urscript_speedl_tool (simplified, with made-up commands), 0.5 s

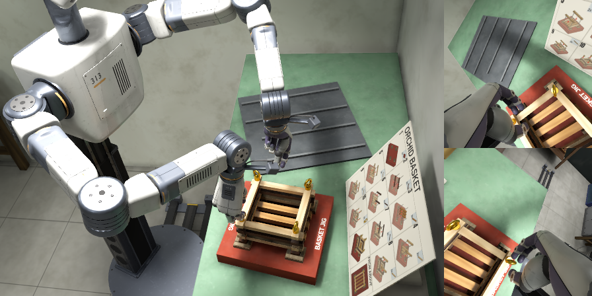R -72 986 767, 11 88 46, -34 47 -81, 18, tips 15 30 124, 24 63 126, 6 64 125, -10 40 66, -21 39 59. L 39 974 896, -24 88 -41, -31 -47 -83, 23, tips 16 -27 125, 23 -66 126, 7 -66 125, -10 -40 66, -22 -39 59. Base. Camera 1198, -9 70 71, 99 12 0

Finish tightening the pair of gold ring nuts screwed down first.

right: speedl(in_tool([0.000, 0.000, 0.000, 0.00, 0.00, -0.01]), a=5)
right: rq_move(206)
right: set_thumb([0.000, 0.000, 0.000])
right: set_index([0.000, 0.000, 0.000])
right: set_middle([0.000, 0.000, 0.000])
right: set_ring([0.000, 0.000, 0.000])
right: set_little([0.000, 0.000, 0.000])
left: speedl(in_tool([0.126, 0.012, 0.012, -0.09, 0.60, -1.15]), a=5)
left: rq_move(248)
left: set_thumb([0.001, -0.018, -0.004])
left: set_index([-0.001, 0.010, -0.001])
left: set_middle([-0.001, 0.009, -0.002])
left: set_ring([0.000, 0.000, -0.005])
left: set_little([0.001, -0.001, -0.002])
set_base([0.000, 0.000, 0.000])
